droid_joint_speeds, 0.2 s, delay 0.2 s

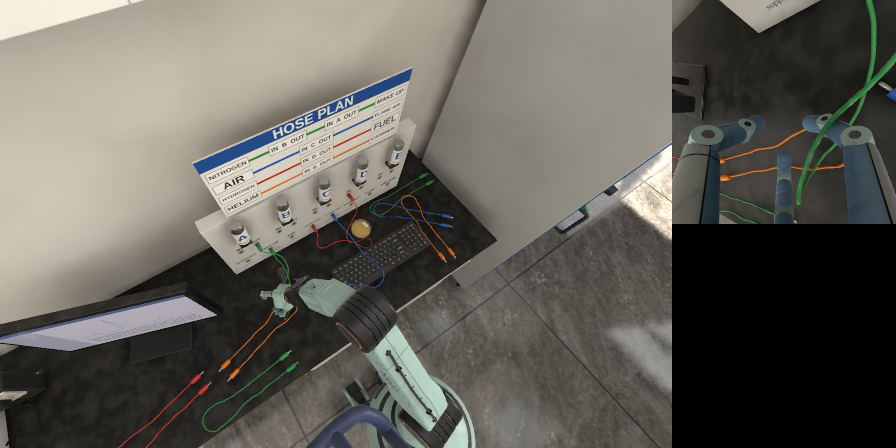R joints -13 31 113 92 16 55, 517 206 85, 38 41 -83, -54 -63 -56, 50, tips 0 -33 146, 29 16 147, -28 17 147. Torso joints 268. Base. Camera 168 169 1216, 39 -26 -89, -54 -84 1

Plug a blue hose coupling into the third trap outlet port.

[-0.12, 0.08, -0.22, -1.60, 0.06, 1.52, 0.64, 0.000, 0.000, 0.000, 0.000, 0.000, 0.000, 0.000, 0.000, 0.000, 0.000, 0.000, 0.000, 0.00]
